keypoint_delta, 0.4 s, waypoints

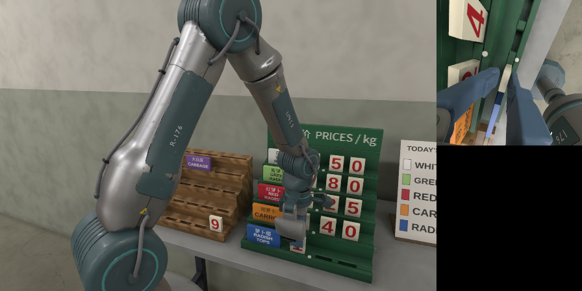R 187 527 632, 4 100 5, -44 6 -90, 20. Base. Camera 593, -2 35 94, 100 6 0

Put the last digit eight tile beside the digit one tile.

R466448512
